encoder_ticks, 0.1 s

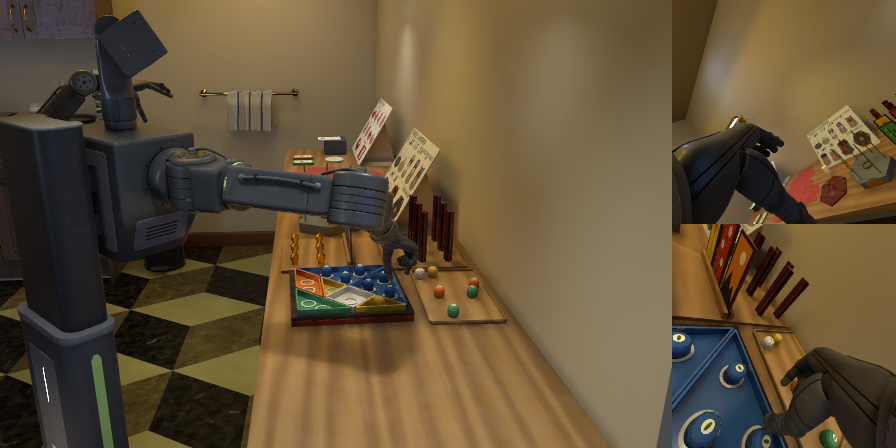R joints 92 73 -112 113 43 -53 73, 513 -347 66, 3 -1 -100, 98 -22 3, 24, tips 12 14 104, 12 64 106, 5 37 62, -9 34 53, -18 32 49. L joints 141 114 -98 119 106 -58 -11, 397 430 397, 61 -22 -76, -72 26 -64, 81, tips 13 10 103, 18 -89 104, 3 -90 105, -11 -90 102, -24 -88 86. Torso joints 685. Base. Camera -541 -1108 606, 70 64 -31, 67 -74 0
3091,2881,775,3338,2533,1440,2881,24,12,14,104,12,64,106,5,37,62,-9,34,53,-18,32,49,3653,3340,935,3398,3258,1390,1928,81,13,10,103,18,-89,104,3,-90,105,-11,-90,102,-24,-88,86,685,0,0,2048

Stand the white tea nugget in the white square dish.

3102,2760,764,3114,2755,1642,2541,23,12,14,104,12,64,106,5,37,62,-9,34,54,-18,33,50,3653,3341,935,3398,3259,1389,1927,81,13,10,103,18,-89,104,3,-90,105,-11,-90,102,-24,-88,86,685,0,0,2048
